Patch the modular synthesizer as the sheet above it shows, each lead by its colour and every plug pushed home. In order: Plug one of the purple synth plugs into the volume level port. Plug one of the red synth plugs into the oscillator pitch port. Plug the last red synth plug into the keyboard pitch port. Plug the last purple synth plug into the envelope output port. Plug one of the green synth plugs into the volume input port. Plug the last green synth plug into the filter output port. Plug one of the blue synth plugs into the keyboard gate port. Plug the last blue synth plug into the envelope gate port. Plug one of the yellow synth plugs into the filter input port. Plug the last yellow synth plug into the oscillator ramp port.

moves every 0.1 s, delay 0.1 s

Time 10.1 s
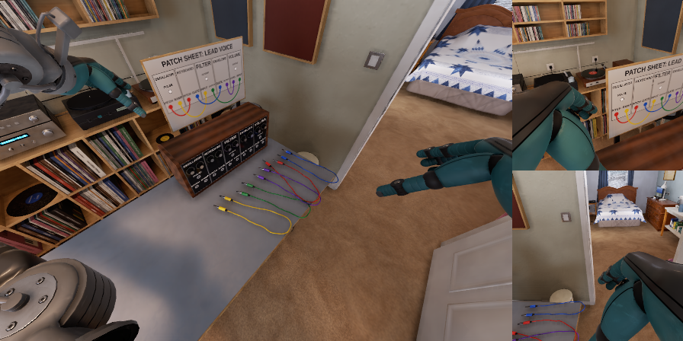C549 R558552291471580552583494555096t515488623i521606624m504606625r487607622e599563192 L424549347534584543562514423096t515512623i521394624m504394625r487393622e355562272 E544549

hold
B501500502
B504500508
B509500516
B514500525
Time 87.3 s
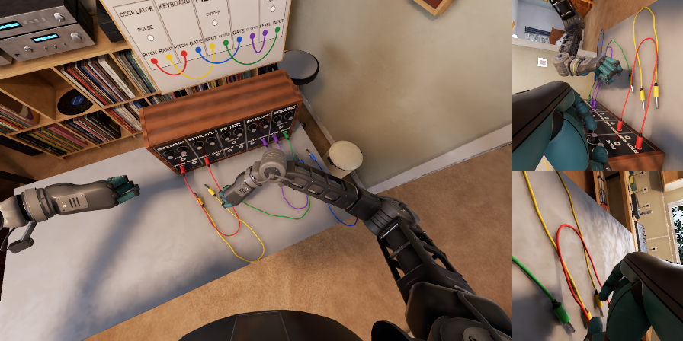C568 R475649288450580534445501417014t517527607i517567608m506544574r490540566e590624262 L411610283503574567400500505014t517473607i517433608m506457575r490460566e363565169 E495568

hold
R503501499t501505500i501495500
R507502497499502500500
R508502496499503500500i500495500
R507503496t500502500i500497500
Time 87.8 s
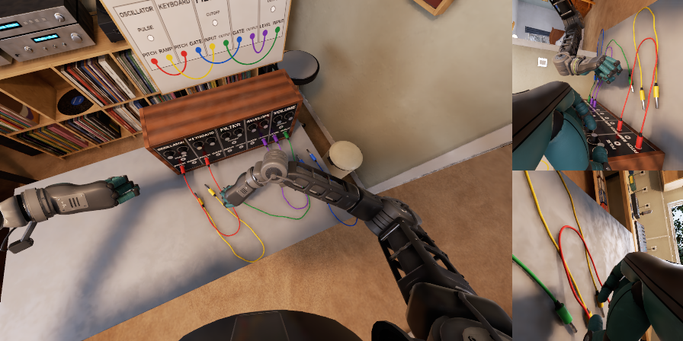C568 R476650288450580534444501417009t518530607i518563608m506544574r490540566e592624261 L411610283503574567400500505014t517473607i517433608m506457575r490460566e363565169 E495568

R505510498500501500500
R503517499500501500500t499499499i500499499
R501524499t500501498i501496498m500500499r500500499
R500526499t500503498i501495498m500500498r500500498
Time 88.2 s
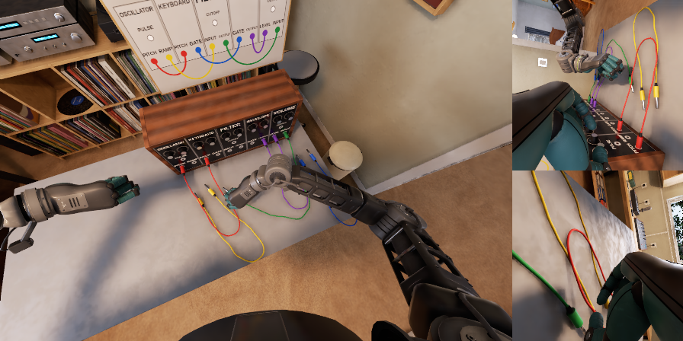C568 R479654287451580535442500419005t518532607i518561608m506544574r490540566e594625258 L411610283504574567400500505014t517473607i517433608m506457575r490460566e363565169 E495568

R500519500t500502499i500499499r500500499
R500511500t500497501i499505501m500500501r500500501
R499508501t500494501i499509501
R497509502t500495501i499507501
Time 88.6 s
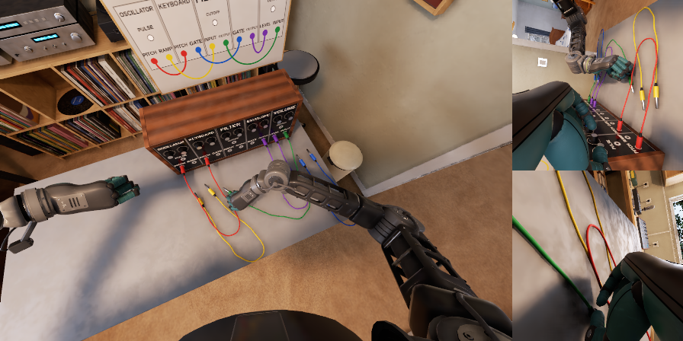C568 R479662287451580535442500419003t517533605i518559607m507543573r490540565e594627256 L411610283503574567400500505014t517473607i517433608m506457575r490460566e363565169 E495568

R494507504
R491503506
R490500507
R491500507t500505500i500495500
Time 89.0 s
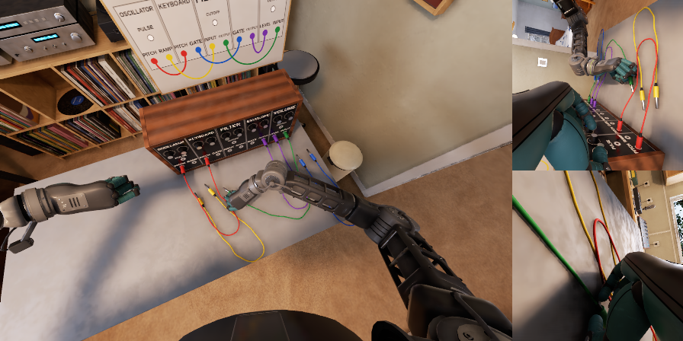C568 R477665288451580535442500419011t518528606i517566608m507543574r490540566e592628256 L411610283503574567400500505014t517473607i517433608m506457575r490460566e363565169 E495568

R495502504
R498502501i501495500
Ri501495500
Rt500501500
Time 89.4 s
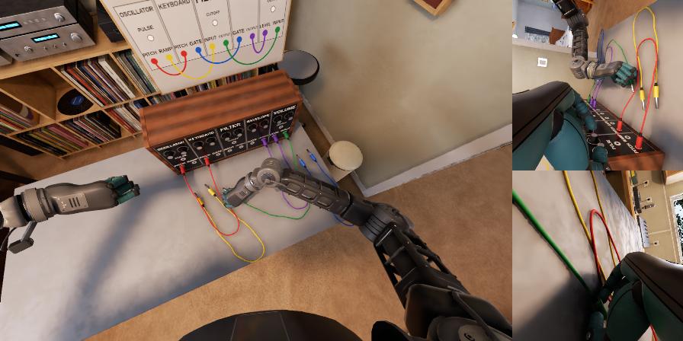C568 R474665290451580535442500419005t518533606i518561607m507543574r490540566e589628258 L411610283503574567400500505014t517473607i517433608m506457575r490460566e363565169 E495568

Rt500498500i500500501
Rt500503498i500496498m500500499r500500499
Rt501508496i501492496m500500497r500500497
Rt501511495i502489495
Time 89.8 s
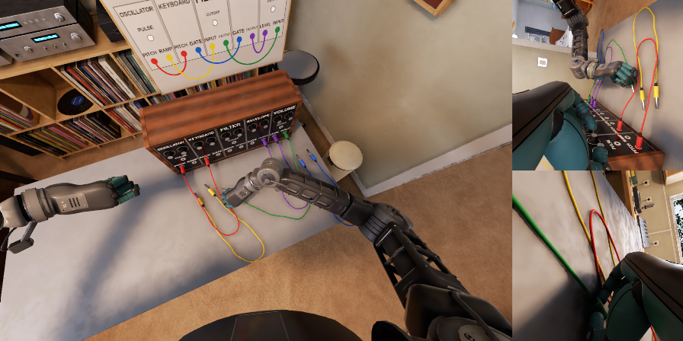C568 R474665290451580535442500419004t517533606i518559607m507543574r490540566e589628258 L411610283503574567400500505014t517473607i517433608m506457575r490460566e363565169 E495568

Ri502489495m500500497r500500497
Rt501511495m500500497r500500497
Rm500500497
Ri502488494m500500497r500500497
